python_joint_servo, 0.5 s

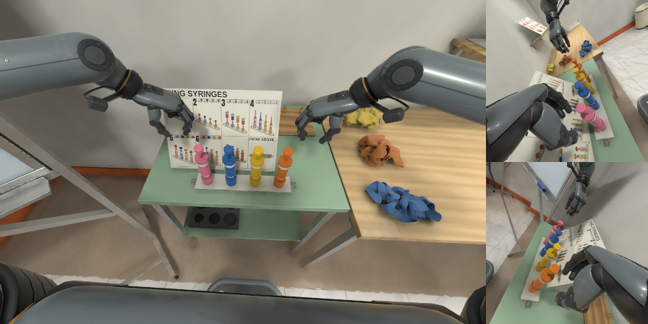R joints 64 90 -54 126 116 -55 -24, 494 -170 252, 1 1 -100, 33 94 1, 34, tips 17 21 123, 26 72 125, 6 72 124, -13 40 66. L joints 87 97 -80 123 126 -52 -34, 494 211 255, 0 0 -100, -35 94 0, 34, tips 17 -22 124, 26 -72 124, 6 -72 125, -13 -40 66. Torso joints 651. Base. Camera 125 4 599, 62 3 -79, 5 -100 0
right.servo_j([1.118, 1.578, -0.944, 2.192, 2.018, -0.952, -0.418])
right.gripper.move(0.034)
right.move_thumb(0.017, 0.021, 0.123)
right.move_index(0.026, 0.072, 0.125)
right.move_middle(0.006, 0.072, 0.124)
right.move_ring(-0.013, 0.040, 0.066)
left.servo_j([1.512, 1.699, -1.392, 2.155, 2.191, -0.905, -0.588])
left.gripper.move(0.034)
left.move_thumb(0.017, -0.022, 0.124)
left.move_index(0.026, -0.072, 0.124)
left.move_middle(0.006, -0.072, 0.125)
left.move_ring(-0.013, -0.040, 0.066)
torso.move(0.651)
base.move(0.000, 0.000, 0.000)

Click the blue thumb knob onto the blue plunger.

right.servo_j([1.080, 1.648, -0.912, 2.145, 2.116, -0.990, -0.547])
right.gripper.move(0.035)
right.move_index(0.025, 0.072, 0.125)
right.move_middle(0.006, 0.071, 0.124)
right.move_ring(-0.013, 0.040, 0.065)
left.servo_j([1.511, 1.698, -1.393, 2.156, 2.190, -0.904, -0.588])
base.move(0.000, 0.000, 0.001)
